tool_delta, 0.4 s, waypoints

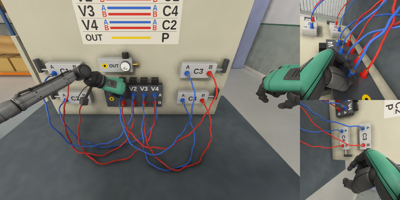R 344 196 292, 49 79 37, -60 0 80, 11, tips 15 29 124, 15 65 126, 7 43 74, -10 41 66, -22 39 60. L -142 332 542, 3 80 61, -100 0 5, 1, tips 14 -36 124, 16 -58 125, 7 -45 63, -10 -43 55, -22 -42 50. Base. Head 0 28. Camera 497, 0 54 84, 100 0 0

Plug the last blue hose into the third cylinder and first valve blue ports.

R500501501500500500499t500500500i500500500m500500499r500500500l500500500 L496500504497499496499t505464482i507535481m500500500r500500500l500500500 B500500500
